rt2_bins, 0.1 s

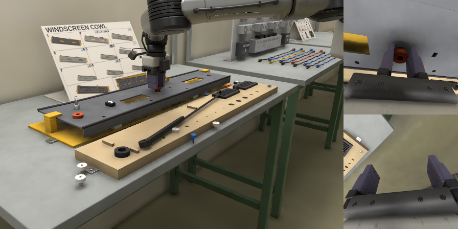R 566 -256 319, 0 0 -100, 0 -100 0, 94. L 488 503 50, 0 0 -100, 49 -87 0, 27. Base. Camera -566 878 344, 87 -36 -34, -38 -93 2

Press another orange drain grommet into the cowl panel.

0 128 128 128 128 128 128 0 128 128 124 128 128 128 255 128 128 128
